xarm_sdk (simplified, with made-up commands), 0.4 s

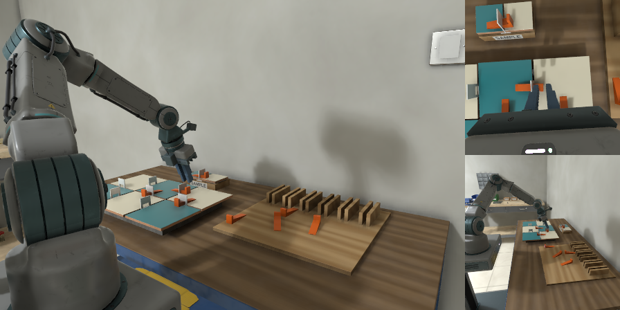R 576 261 915, 38 1 -93, 3 -100 0, 14. Base. Camera -132 -457 1202, 78 59 -21, 60 -80 -2
arm.set_servo_cartesian([575.8, 260.6, 914.7, -179.8, -22.3, 1.4])
arm.set_gripper_position(109)
base.move(0.0, 0.0, 0.0)

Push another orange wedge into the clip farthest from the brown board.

arm.set_servo_cartesian([563.8, 202.8, 929.2, -181.9, -19.4, 26.1])
arm.set_gripper_position(186)
